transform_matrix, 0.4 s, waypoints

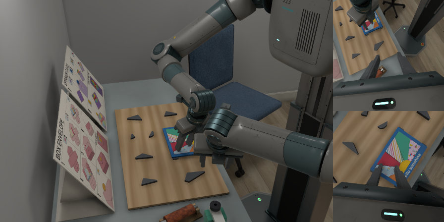R 430 -171 41, 4 -36 -93, -99 -13 0, 43. L 484 95 176, -29 -41 -86, -82 58 0, 61. Camera 983 710 862, -40 -74 -54, -87 48 -1
right matrix: 0.124 -0.991 0.044 0.430 -0.924 -0.131 -0.358 -0.171 0.361 0.003 -0.933 0.041; gripper: 0.043
left matrix: -0.497 -0.818 -0.291 0.484 -0.706 0.576 -0.413 0.095 0.505 0.000 -0.863 0.176; gripper: 0.061

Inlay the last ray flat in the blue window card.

right matrix: 0.134 -0.990 0.042 0.413 -0.928 -0.140 -0.346 -0.165 0.349 0.008 -0.937 0.090; gripper: 0.076
left matrix: -0.497 -0.818 -0.290 0.484 -0.707 0.576 -0.411 0.095 0.504 0.001 -0.864 0.176
